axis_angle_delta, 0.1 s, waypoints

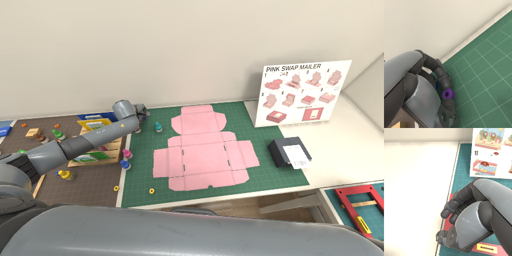R 250 -601 168, 58 37 -72, 10 -92 -39, 21, tips 17 28 124, 25 65 125, 6 66 125, -13 40 66. L 597 309 -2, 0 0 -100, -98 -18 0, 5, tips 17 -30 107, 25 -59 108, 6 -44 70, -13 -40 62. Base. Head 4 56. Camera 121 4 640, 56 4 -83, 7 -100 0

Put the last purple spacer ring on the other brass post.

right position: 0.0 0.0 0.0; rotation: -0.15 -0.86 -0.48 0.1; gripper: 2.1; thumb: 0.0 0.0 0.0; index: 0.0 0.0 0.0; ring: 0.0 0.0 0.0
left position: -0.1 0.1 0.9; rotation: 0.62 0.54 0.57 0.6; gripper: 0.0; thumb: 0.0 -0.3 0.0; index: 0.0 0.4 -0.1; middle: 0.0 0.0 -0.4; ring: 0.0 0.0 -0.2
base: 0.0 0.0 0.1
head: -0.6 -0.4
